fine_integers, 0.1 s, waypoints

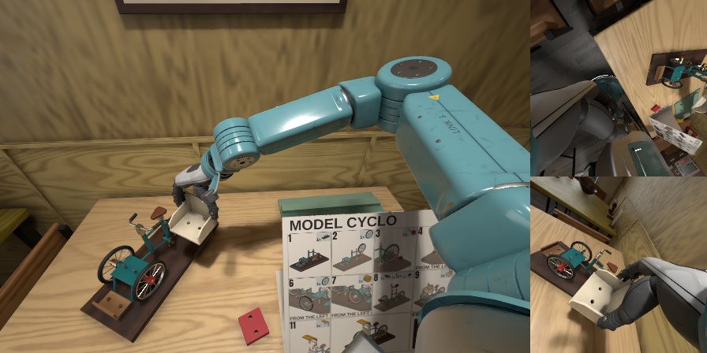R 527 -133 216, 4 3 -100, 88 47 5, 80, tips 15 1 125, 24 96 126, 6 96 126. L 417 365 247, -30 -95 0, 0 0 100, 9, tips 15 -30 124, 15 -64 126, 6 -43 74. Base. Head -36 39. Camera 145 -51 593, 63 -46 -62, -59 -81 0
52656,-13287,21594,16108,26741,730,7995,1504,69,12511,2376,9571,12604,626,9558,12565,41683,36480,24714,15539,-2415,-2411,907,1487,-2955,12423,1543,-6386,12587,584,-4339,7404,0,0,0,-6274,6723

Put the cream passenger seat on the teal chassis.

52990,-8057,23075,16059,26771,800,6554,1531,1528,12557,2278,8785,12697,635,8773,12557,41751,36451,24748,15416,-2468,-2466,849,1505,-2962,12392,1521,-6274,12553,572,-4355,7412,9,30,4,-6253,6728
